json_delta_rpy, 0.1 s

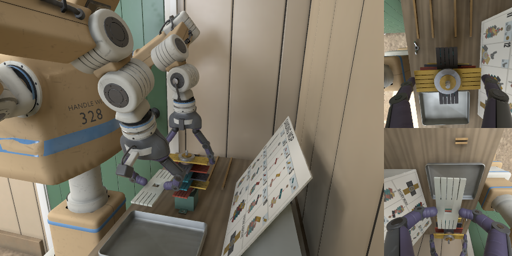R 332 -193 192, 2 34 -94, -100 6 0, 37, tips 0 -27 130, 0 27 130. L 334 36 161, 0 11 -99, 100 -1 0, 126, tips 0 76 145, 0 -73 147. Base. Camera 522 -631 465, -24 93 -29, 97 25 0

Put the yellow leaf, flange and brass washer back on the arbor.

{"right": {"grip": 0.18}}
